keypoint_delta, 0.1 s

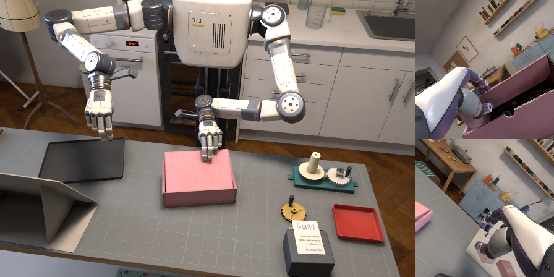R -293 699 862, 3 97 -25, 11 -26 -96, 30, tips 15 24 124, 24 69 126, 6 69 125, -10 40 66, -21 39 59. L 17 832 907, 8 72 -69, -8 69 72, 23, tips 15 -27 125, 24 -64 126, 6 -65 125, -10 -43 57, -22 -41 52. Base. Camera 1802, 2 63 77, 100 -2 0

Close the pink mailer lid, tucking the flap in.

R500500500499502503500500495t500500500m501500500r500500500l500500500 L500503500501490488499508507t500497500i500502500m500501499r500501503l501501503 B500500500
